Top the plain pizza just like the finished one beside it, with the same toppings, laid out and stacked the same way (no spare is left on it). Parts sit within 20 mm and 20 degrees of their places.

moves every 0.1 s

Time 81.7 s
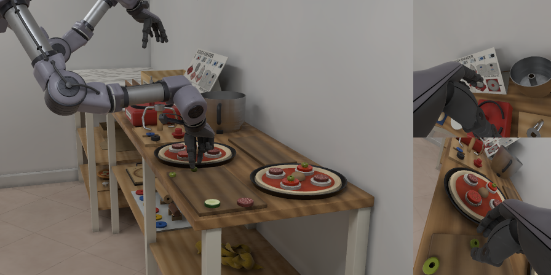C515 R489614616500600500521500598029t515524625i522569625m505569625r489540566l473537559e411554569 L449538748512599506445511417096t515512623i526395624m505394625r484394622l460398603e367543706

R499514500
R500508500
R500503500
hold
Rt499502500i500498500m500499500
Rt500505500i500495500m500495500
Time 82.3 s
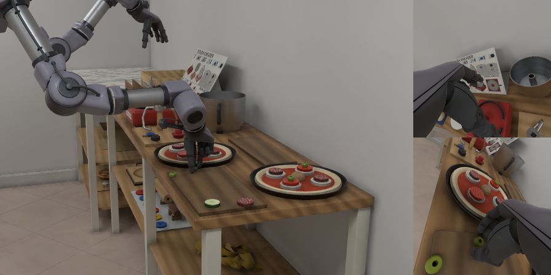C515 R489617616500600500521500598028t515525625i522568625m505568625r489540566l473537559e410555571 L449538748512599506445511417096t515512623i526395624m505394625r484394622l460398603e367543706

Rt500505500i500495500
Rt500506500i499495500m500495500
Rt500506500i499495500m500495500
Rt500506500i499495500m500495500
Rt500507499i499494500m500495500
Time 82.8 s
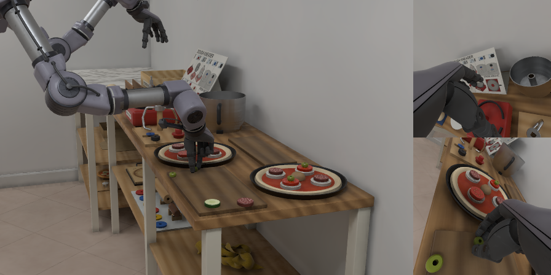C515 R489617616500600500521500598015t515530625i522560626m505560625r489540566l473537559e410555571 L449538748512599505445511417096t515512623i526395624m505394625r484394622l460398603e367543706

Rt500503499i500496500m500495500
Rt500505498i500498499m500499499
Rt501510497i500497498m500498498r500500499l500500499
Rt501512497i500496498r500500497l500500497
hold
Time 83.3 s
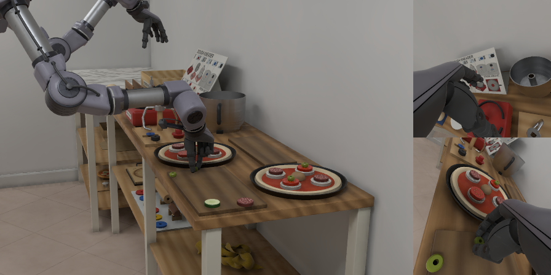C515 R489617616500600500521500598012t515531624i521559625m505559625r489540564l473537557e410555571 L449538748512599505445511417096t515512623i526395624m505394625r484394622l460398603e367543706

Rt501509498m500497499r500500497l500500497
Rr500500497
Rl500500498
R499500500r500500497l500501498
R499492500
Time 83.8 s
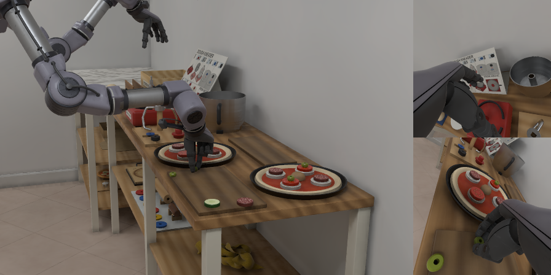C515 R489617616500600500521500598012t515532624i521559625m505559625r489540559l473538554e410555571 L449538749512599506445511417096t515512623i526395624m505394625r484394622l460398603e367543706

R499483502
R499473510r500501499l500501499
R496470520
R492475532
R490486541r500501499l500501499
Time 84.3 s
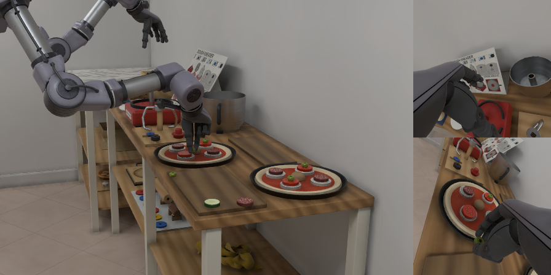C515 R486604626500600500521500598012t515532624i521559625m505559625r488541558l472539553e409556571 L449538748512599506445511417096t515512623i526395624m505394625r484394622l460398603e367543706

R489496546
R489502546
R490511539
R492518532
R495520520
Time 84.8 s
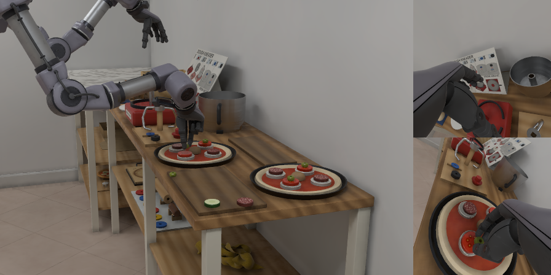C515 R481609648500600500521500598012t515532624i521559625m505559625r488542557l472540552e405562592 L449538749512599506445511417096t515512623i526395624m505394625r484394622l460398603e367543706

R498516507t501506499i500496499
R500510500t500502500i500499500m500499500
R500504499t500500499i500501500m500501500
Rt500500499
R500501499t500499500i500501500m500501500
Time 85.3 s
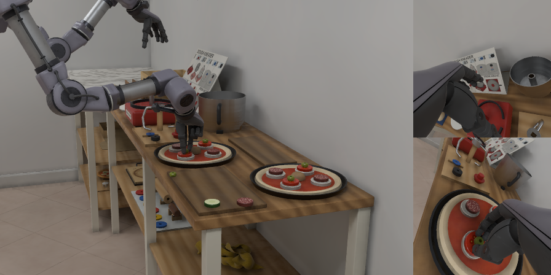C515 R481612648500600500521500598015t515530624i522560626m505560625r488542557l472540552e404562594 L449538748512599506445511417096t515512623i526395624m505394625r484394622l460398603e367543706

Rt500499500i500501500m500501500
Rt500497500i500503500m500504500
Rt500494500i501507500m500506500r500499503l500499502
Ri501507500r500499505l500499504
Ri501506500m500503500r500499506l500498505
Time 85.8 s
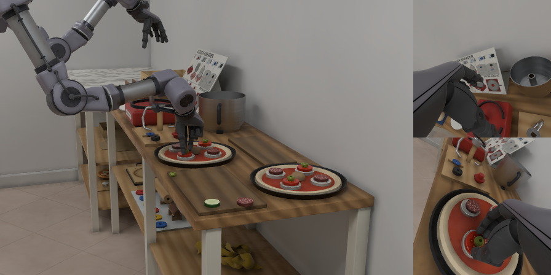C515 R481613648500600500521500598027t515525624i522567625m505566625r489541561l473539555e404562594 L449538748512599506445511417096t515512623i526395624m505394625r484394622l460398603e367543706

Rt500501500r500499505l500499504
R500498500t500502500i500501500l500499503
R500490500i500498500r500500502
R500480499t500499500i500501500m500503500l500500501
R502468495t500495500i500504500m500506500r500500501l500500501
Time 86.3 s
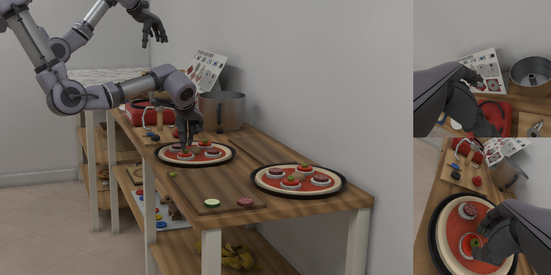C515 R481607648500600500521500598028t515525624i522569625m505568625r489540566l473538559e405562593 L449538749512599506445511417096t515512623i526395624m505394625r484394622l460398603e367543706

R505461490t500491500i501508500m500509500
R509460480t500490500i501510500m500510500
R511465471t500491500i501509500m500509500
R513472464
R514478461
